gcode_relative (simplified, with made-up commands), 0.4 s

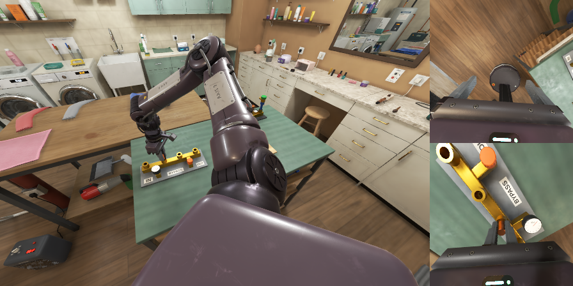R 479 -429 78, 0 0 -100, -20 98 0, 15. L 470 100 334, 0 0 -100, 0 -100 0, 110. Base. Head -70 44. Camera 84 -80 614, 24 -68 -69, -94 -34 0

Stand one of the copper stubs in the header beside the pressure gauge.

T1 G91 G1 X0.4 Y0.1 Z-2.6 A0.1 B0.1 C0.0 S36.0
T2 G91 G1 X-0.3 Y0.0 Z0.1
